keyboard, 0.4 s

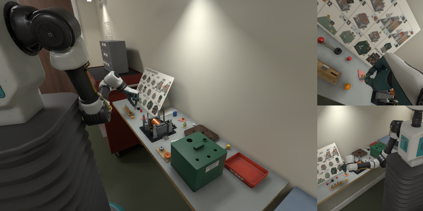R -172 428 888, 11 99 -13, 88 -3 48, 0, tips 15 40 124, 17 53 126, 6 45 63, -10 42 56, -22 42 51. Base. Camera 1333, -1 44 90, 100 3 0

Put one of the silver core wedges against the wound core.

> d57 r21 s66 e2 l2
